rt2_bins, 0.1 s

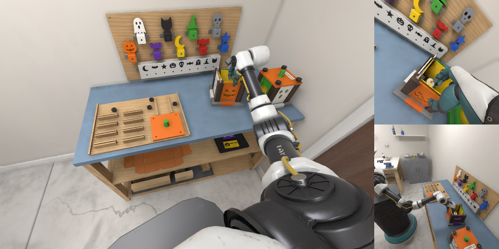R 564 -591 168, 6 -2 -100, 92 -39 7, 43, tips 15 18 124, 23 76 125, 6 76 125, -10 40 65, -21 38 58. Base. Head -29 49. Camera 78 -43 641, 55 -31 -78, -48 -88 1

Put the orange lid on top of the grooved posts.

0 128 134 138 128 128 131 141 128 128 128 128 128 128 128 128 128 128 128 128 128 128 128 128 128 128 128 128
